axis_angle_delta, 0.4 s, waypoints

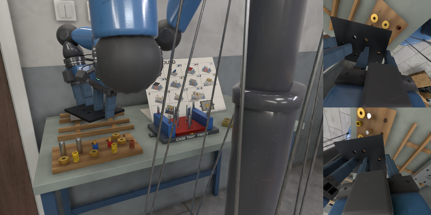R 443 46 166, -22 3 -97, 97 -10 -22, 48. L 335 56 161, 21 -2 -98, -97 10 -21, 47. Base. Camera -193 491 384, 55 -78 -31, -82 -57 -1

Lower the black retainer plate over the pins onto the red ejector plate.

right position: -0.8 0.0 -0.1; rotation: -0.01 0.99 0.13 1.5; gripper: 4.7
left position: 0.6 -0.1 0.4; rotation: -0.17 -0.98 0.12 1.9; gripper: 4.6
base: -5.8 -6.9 -12.2
